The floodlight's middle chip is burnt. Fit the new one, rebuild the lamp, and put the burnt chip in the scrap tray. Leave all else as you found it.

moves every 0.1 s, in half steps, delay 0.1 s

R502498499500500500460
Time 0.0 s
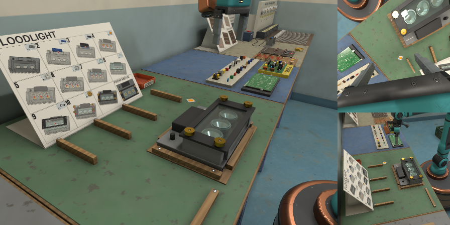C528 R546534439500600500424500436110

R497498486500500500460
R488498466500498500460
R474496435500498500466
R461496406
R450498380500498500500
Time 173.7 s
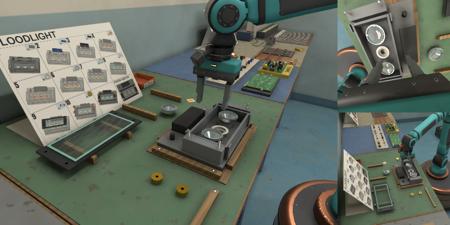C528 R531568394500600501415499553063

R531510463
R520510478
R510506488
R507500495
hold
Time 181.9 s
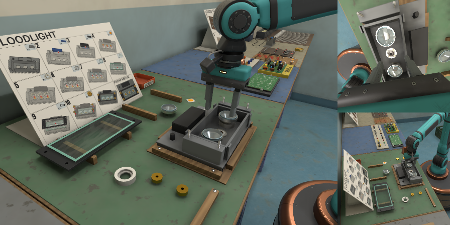C528 R536571390500600500415500553058

R519518510
R508510505
hold
hold
hold
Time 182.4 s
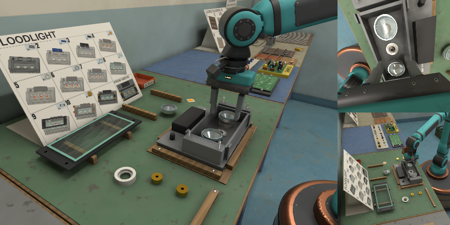C528 R539575392500600500415500553058

hold
R504512501500500500472
R504526501
R504538501
R504542499
R502538499
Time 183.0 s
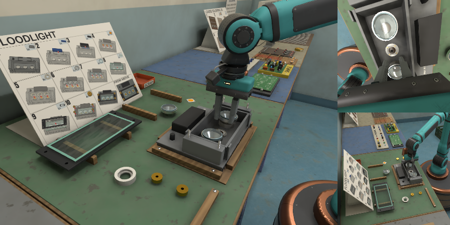C528 R539579392500600500415500553030

R502532499
R502522499
R502514499
R504510499
hold
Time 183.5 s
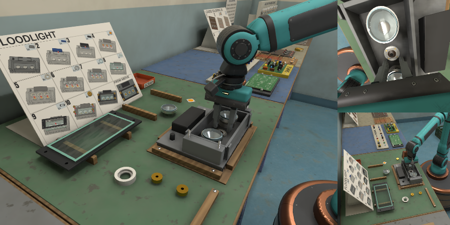C528 R539585392500600500415500553030

R502502499
R501500497
hold
hold
R501500497500500500495
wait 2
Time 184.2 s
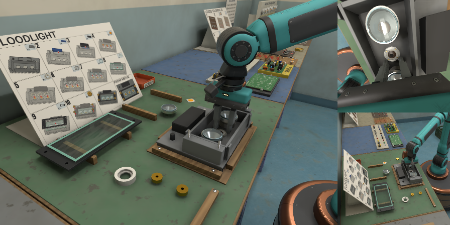C528 R539586392500600500415500553027

R502498499
R504496501
R504492501
R504486501
R504478501
R502474499
R502480499
hold
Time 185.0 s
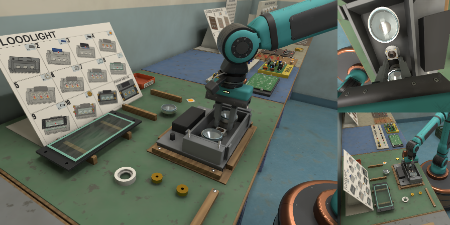C528 R539583392500600500415500553027

hold
hold
R502488499
R502476499
R503462501
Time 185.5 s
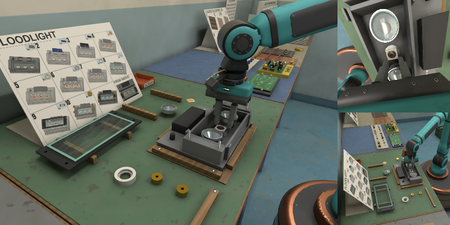C528 R539582392500600500415500553027

R504450505
R508440529500508500500
R512436562500516500500
R520446601500522500500
R523462634500526500500
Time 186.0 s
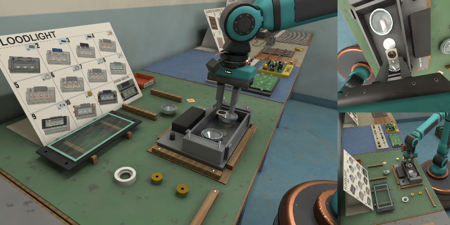C528 R540570400500600500419500559027

R528478652500526500500
R529488662500526500500
R532498663502526499500
R530506664503526501500
R530522659503526501500
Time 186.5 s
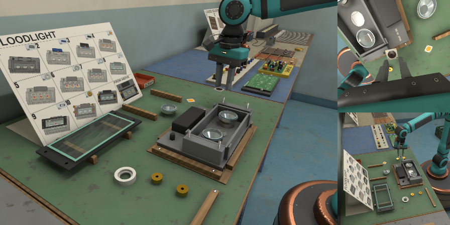C528 R545568429500600499430501572027

R528540652502526499500
R524566630502526499500
R519584599502526499500
R513592565502526499500
R509588537502524499500
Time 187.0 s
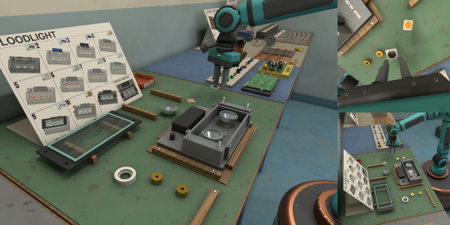C528 R549579457500600499445501583027

R505574515502518499500
R504556505
R503538501
R502526499
hold
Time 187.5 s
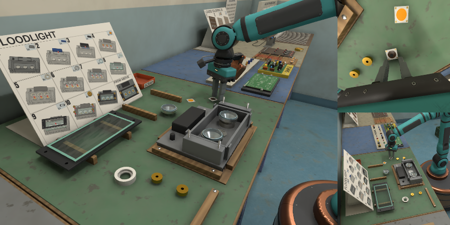C528 R550593460500600500453500588027

hold
hold
hold
R502498499500500500509
hold
hold
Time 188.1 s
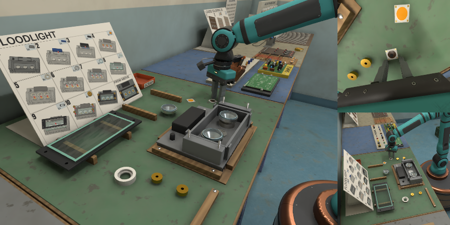C528 R549594460500600500453500588037

R502496499
R502490499
R502480499
R497458499501502502500
R487434500501508502500
R465426498500514500500
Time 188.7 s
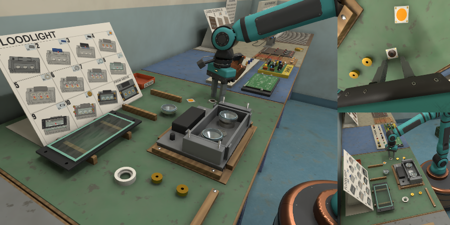C528 R549591460500600500454500589036

R435436496500518500500
R415458495500518500500
R413478494500518500500
R426490495500516500500
R445496496500512500500
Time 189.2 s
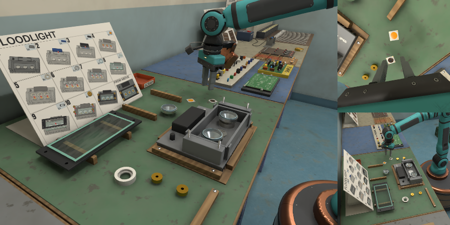C528 R537580459500600500464500593036

R465498498499508503500
R482498498
R493498498
R497498499500502500500
R500498500
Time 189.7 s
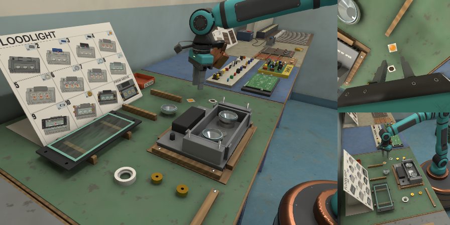C528 R528580459500600500470500595036

hold
hold
R504516501500500500497
R504538501
R503558501
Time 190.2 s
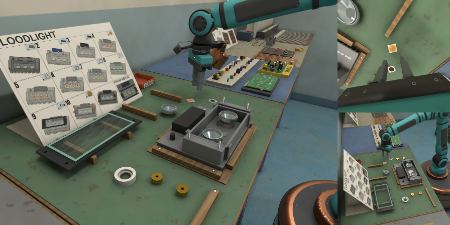C528 R528582459500600500470500595033

R503564501
R503556501
R504542501
R502522499
hold
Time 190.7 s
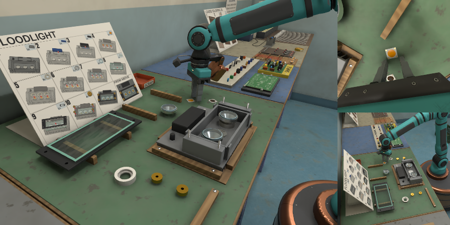C528 R528593459500600500470500595033

hold
hold
hold
R502500499500500500492
hold
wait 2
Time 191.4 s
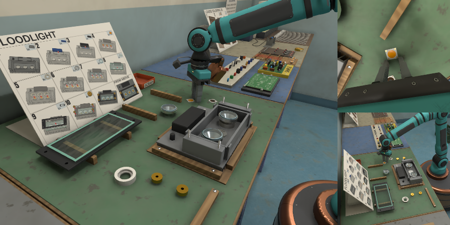C528 R528594459500600500470500595028

hold
R502498499
R503494501
R503492501
R503486501
R504480499
R504472499
R504460499
R501446497500498500500
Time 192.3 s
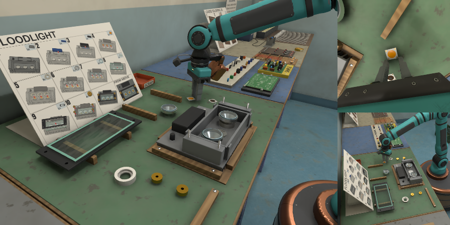C528 R528592459500600500470500595028

R503422490501488502500
R506406476500478500500
R511398443500470500500
R515404407500468500500
R521426375500468500500
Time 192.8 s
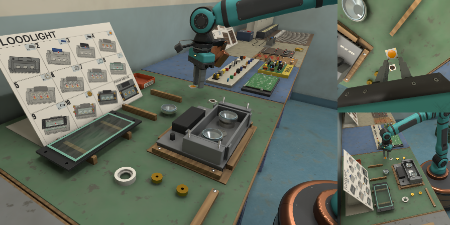C528 R529576455500600500461500592028

R523450358498468501500
R524472349498468501500
R524488344498466501500
R526498344500466500500
R526504348500466500500
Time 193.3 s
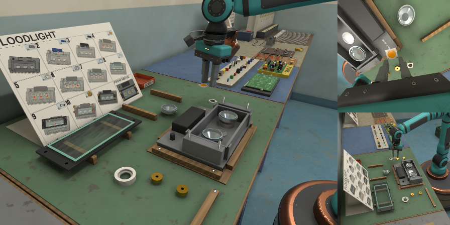C528 R533566427500600500441500580028

R523512360498468501500
R521518377498468501500
R517528400498466501500
R514534422498468501500
R509536448498474501500
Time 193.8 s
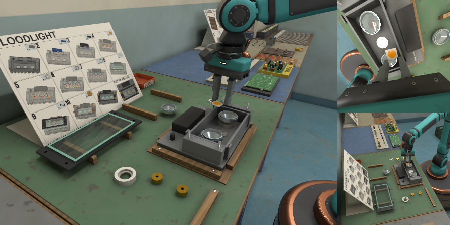C528 R538570397500600501422499562028

R506532470498482501500
R503520486
R502510495500494500500
hold
R504500499
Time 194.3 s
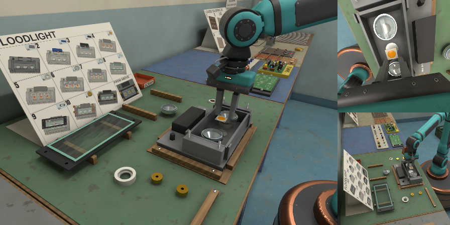C528 R539575392500600500415500553028

hold
hold
hold
R503512501
R503526501500502500500
R503538501
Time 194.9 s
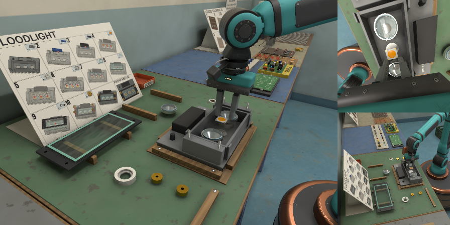C528 R539576392500600500415500553028

R502540499
R502536499
R504528499
R502518499
R502512499
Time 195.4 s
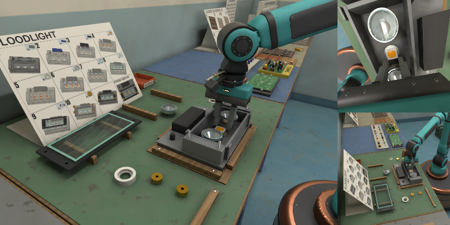C528 R539584392500600500416500553028

R503508501
R503506501
hold
hold
hold
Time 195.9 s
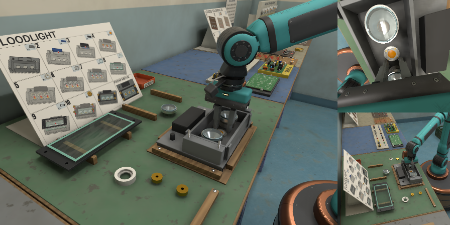C528 R539586392500600500416500554028

R502498499500500500530
hold
hold
hold
R504490499
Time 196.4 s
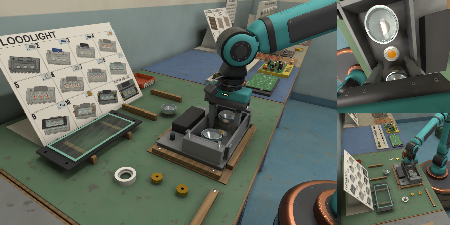C528 R539586392500600500416500554058

R504478499
R504462499
R503446501
R489432493
R469422479
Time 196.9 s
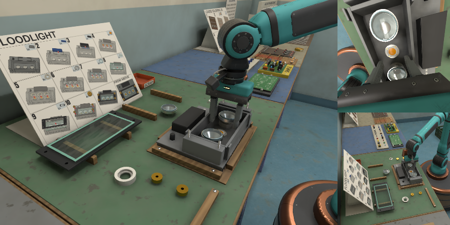C528 R539578392500600500416500554058

R437428457
R405444437
R380464420
R366480413
R365490409
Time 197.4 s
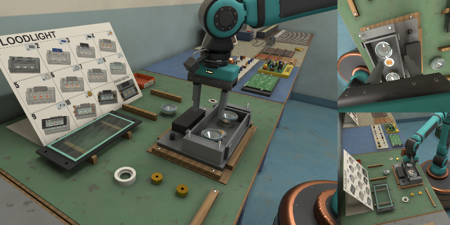C528 R522568381500600501416500554058

R364494407
R365500409
R365506409
R373514414
R385526423
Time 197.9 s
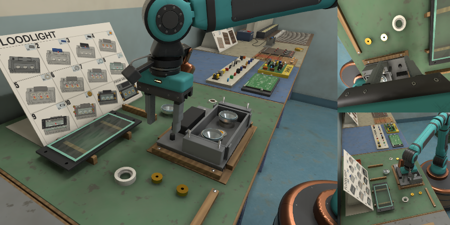C528 R494568362501600501416500554058

R407538438
R430548453
R455550470
R476544481
R490532491
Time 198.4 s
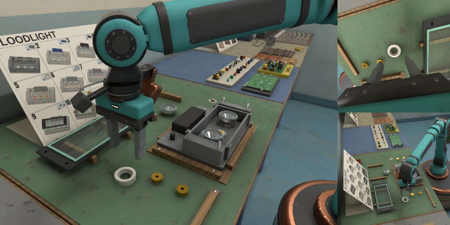C528 R477577351501600500416500554058

R499518496
hold
hold
hold
hold
R503514501500498500503
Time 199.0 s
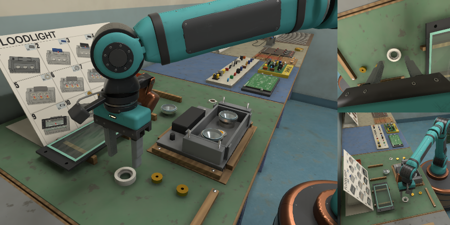C528 R476581350500600500416500553058

R501532502
R500548500
R500552500
R502546499
R502536499
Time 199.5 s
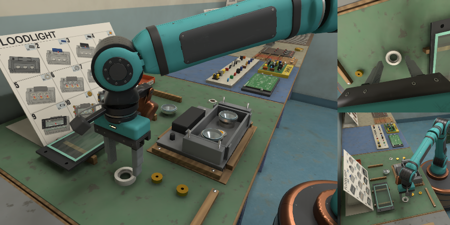C528 R476587350500600500415500553061

R504520499
hold
hold
R503498501
hold
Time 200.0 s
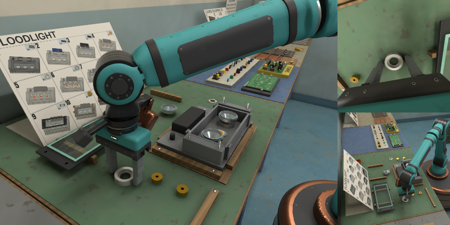C528 R476593350500600500415500553061

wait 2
R502496499500500500460
R502496499500500500460
R502496499500500500460
R502496499501500502490
R502496499501500502490
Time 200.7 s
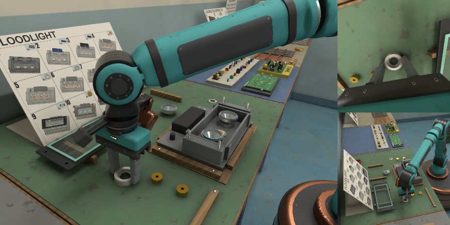C528 R476593350500600500415500553047

R502490499500500500490
R503484501
R503472501
R504460501
R510436503
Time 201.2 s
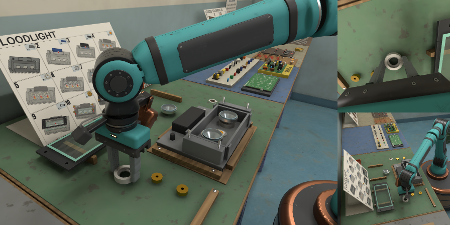C528 R476591350500600500415500553047

R521412510
R546394526
R578390544
R608410563
R627436575
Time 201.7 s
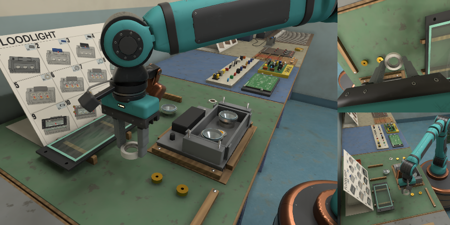C528 R482574354500600500415500553047

R638464582
R643484584500500500500
R646494585
R643500584
R635506579
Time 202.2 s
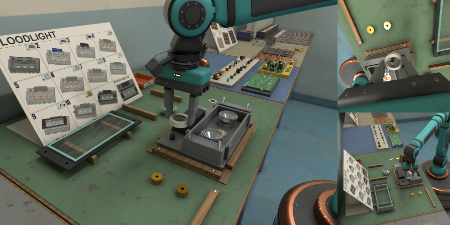C528 R509566371500600499415500553047

R619514570
R600524557
R578530546
R554532531
R532528518
